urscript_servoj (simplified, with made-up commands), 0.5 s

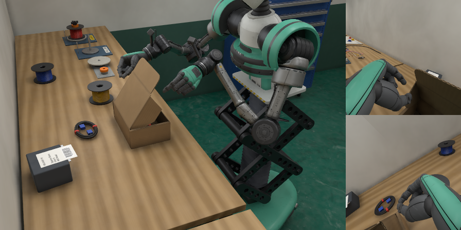R joints 27 40 -24 126 11 -64 108, 577 -150 171, 59 62 -52, 73 -68 1, 0, tips 15 40 123, 17 52 124, 6 43 72, -10 40 64, -21 39 58. L joints 28 17 -49 136 -48 -103 101, 477 101 210, 82 -13 -56, -38 -86 -35, 11, tips 15 -28 124, 15 -65 125, 7 -43 74, -10 -40 66, -21 -39 59. Torso joints 220. Base. Camera 844 1129 768, -30 -80 -52, -93 36 0
right: servoj([0.4727, 0.7030, -0.4144, 2.1944, 0.1834, -1.1176, 1.8904])
right: rq_move(255)
right: set_thumb([0.015, 0.040, 0.123])
right: set_index([0.017, 0.052, 0.124])
right: set_middle([0.006, 0.043, 0.072])
right: set_ring([-0.010, 0.040, 0.064])
right: set_little([-0.021, 0.039, 0.058])
left: servoj([0.4926, 0.2999, -0.8472, 2.3772, -0.8328, -1.7964, 1.7571])
left: rq_move(226)
left: set_thumb([0.015, -0.028, 0.124])
left: set_index([0.015, -0.065, 0.125])
left: set_middle([0.007, -0.043, 0.074])
left: set_ring([-0.010, -0.040, 0.066])
left: set_little([-0.021, -0.039, 0.059])
set_torso([0.220])
set_base([0.000, 0.000, 0.0000])

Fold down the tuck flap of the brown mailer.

right: servoj([0.7709, 0.7054, -0.5681, 1.8502, 0.6963, -0.9070, 1.4130])
right: set_thumb([0.015, 0.037, 0.124])
right: set_index([0.016, 0.056, 0.126])
right: set_middle([0.006, 0.043, 0.074])
right: set_ring([-0.010, 0.040, 0.066])
right: set_little([-0.021, 0.039, 0.059])
left: servoj([0.5468, 0.1868, -0.9723, 2.3826, -0.9155, -1.7937, 1.3300])
left: rq_move(224)
left: set_ring([-0.010, -0.040, 0.065])
